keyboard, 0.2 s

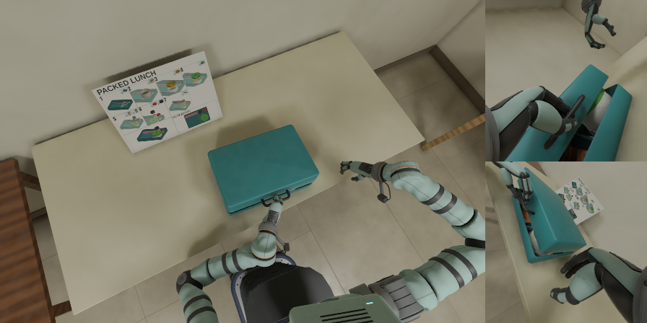R 425 871 248, 1 100 -1, -78 1 62, 30, tips 13 18 105, 17 60 106, 3 61 106. L 169 925 162, 17 79 59, -21 62 -76, 0, tips 14 -32 104, 17 -45 105, 4 -39 104. Base. Camera 1823, 5 95 32, 100 -5 0

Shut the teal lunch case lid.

R> x1 L> f16 s3 k1 e1
